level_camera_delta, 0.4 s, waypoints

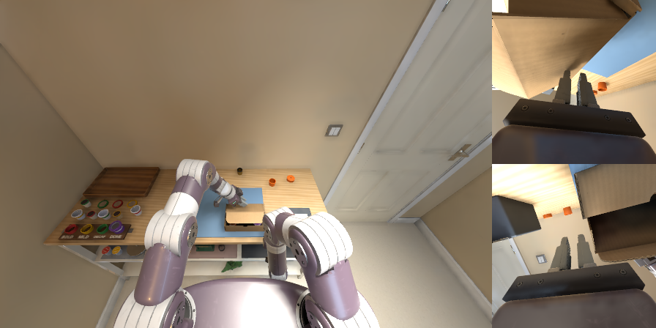R 130 794 402, 4 26 97, -100 -6 6, 18. L -12 778 517, 53 84 13, -26 1 97, 16. Base. Camera 908, 0 69 73, 100 0 0

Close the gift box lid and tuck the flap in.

R491492461446496499500 L500505497501500500500 B500500500
